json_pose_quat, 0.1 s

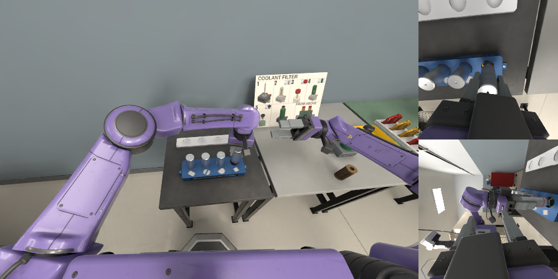R 471 -260 269, 0 100 0, 22 0 -97, 60. L 476 -133 116, 0 -1 -100, -19 -98 1, 37. Camera 127 -2 637, 63 -1 -77, -2 -100 0
{"right": {"position": [0.471, -0.260, 0.269], "rotation": [0.703, -0.703, -0.079, -0.081], "gripper": 0.060}, "left": {"position": [0.476, -0.133, 0.116], "rotation": [0.003, 0.995, -0.096, -0.002], "gripper": 0.037}}

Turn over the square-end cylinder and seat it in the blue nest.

{"left": {"position": [0.476, -0.133, 0.114], "gripper": 0.027}}
